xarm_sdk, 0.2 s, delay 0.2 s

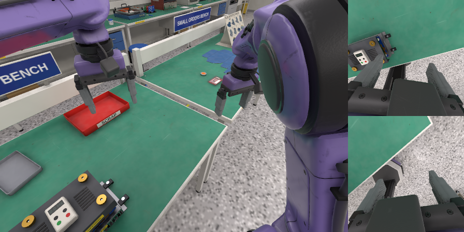R 429 -379 246, 0 0 -100, 0 -100 0, 94. L 487 -17 340, 0 0 -100, 0 -100 0, 94. Base. Head -23 43. Camera 125 -34 592, 67 -29 -68, -40 -92 0
right.set_servo_cartesian([429.3, -379.1, 246.1, -179.9, 0.0, 0.0])
right.set_gripper_position(850)
left.set_servo_cartesian([487.5, -17.3, 339.7, -180.0, -0.1, 0.0])
left.set_gripper_position(850)
base.move(0.0, 0.0, 0.0)
head.move(-23.3, 42.9)

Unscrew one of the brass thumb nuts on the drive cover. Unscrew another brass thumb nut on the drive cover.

right.set_servo_cartesian([430.5, -377.4, 245.6, -180.0, 0.0, 0.0])
left.set_servo_cartesian([489.1, -15.9, 339.0, -180.0, 0.0, 0.0])
base.move(27.9, 3.1, 13.6)
